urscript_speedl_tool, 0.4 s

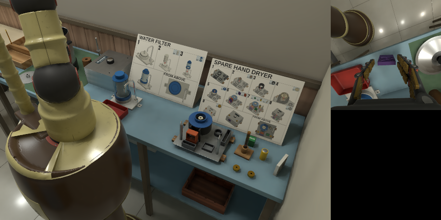R -487 896 1105, 0 100 0, -68 0 73, 75. Base. Camera 969, -1 67 74, 100 2 0

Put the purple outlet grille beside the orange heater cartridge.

speedl(in_tool([0.000, 0.001, 0.000, 0.00, 0.00, 0.00]), a=5)
rq_move(171)
set_base([0.000, 0.000, 0.000])
